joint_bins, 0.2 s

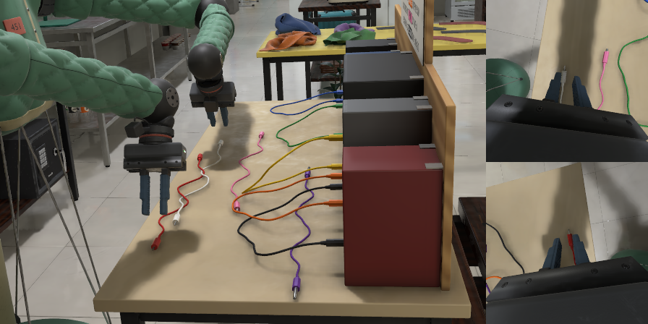R joints 101 66 -126 128 -118 94 -27, 572 -438 74, 3 -50 -86, -100 -5 0, 23. L joints 74 39 -94 123 69 -115 173, 586 162 73, 1 50 -87, 100 -2 0, 23. Torso joints 685. Base. Camera 946 -1605 567, -16 93 -32, 99 15 -7

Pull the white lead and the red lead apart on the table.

122 130 134 128 126 130 128 53 126 128 130 128 127 126 128 53 128 128 128 128
